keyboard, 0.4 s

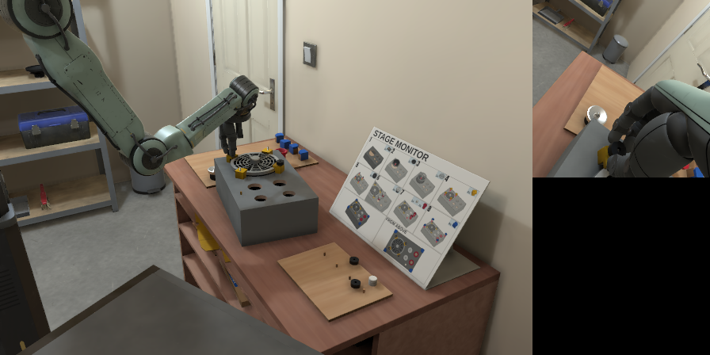R -127 585 1386, 0 100 0, -31 0 95, 13, tips 19 40 148, 32 71 150, 7 72 149, -13 49 73. Base. Camera 747, -1 45 90, 100 2 0

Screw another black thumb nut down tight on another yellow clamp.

> e33 x13 index -1 -1 0 ring 0 1 -4
